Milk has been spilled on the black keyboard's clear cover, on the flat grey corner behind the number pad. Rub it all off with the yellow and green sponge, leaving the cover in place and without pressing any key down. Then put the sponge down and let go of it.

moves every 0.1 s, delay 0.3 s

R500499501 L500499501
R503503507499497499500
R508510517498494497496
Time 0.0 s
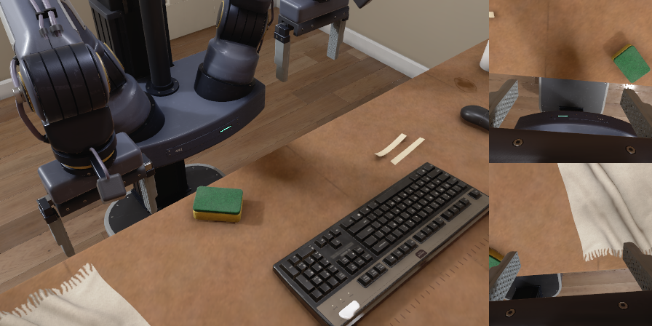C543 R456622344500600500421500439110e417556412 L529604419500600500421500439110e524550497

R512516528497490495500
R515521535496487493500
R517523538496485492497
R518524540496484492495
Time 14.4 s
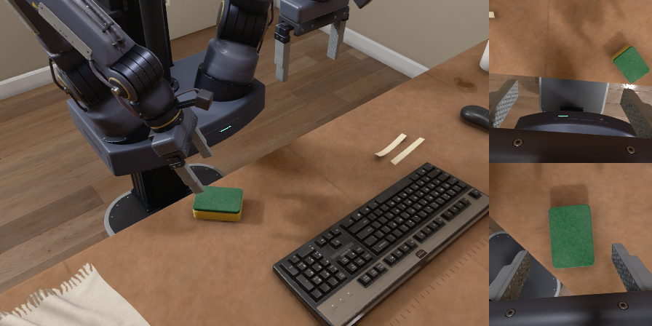C543 R482651401542591496490500401086e402550431 L529604419500600500421500439110e524550497

hold
hold
hold
hold
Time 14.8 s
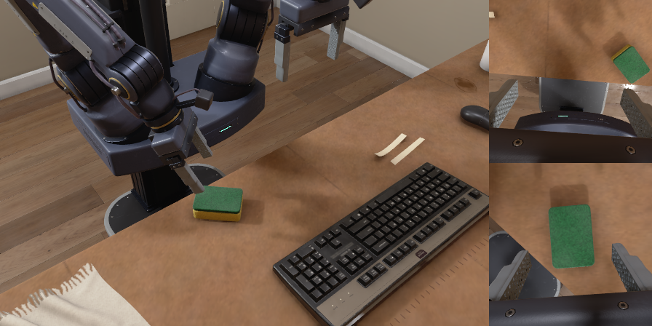C543 R482651401542591496490500401086e402550431 L529604419500600500421500439110e524550497

hold
hold
hold
hold
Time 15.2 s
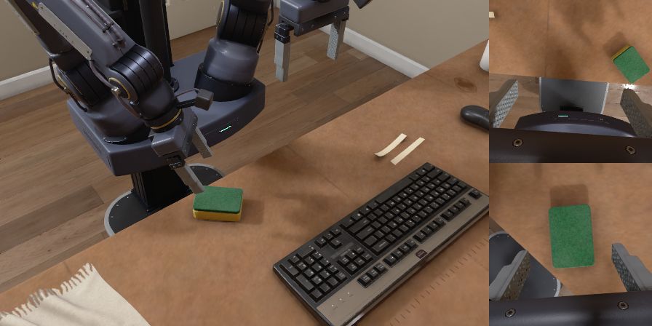C543 R482651401542591496490500401086e402550431 L529604419500600500421500439110e524550497

done
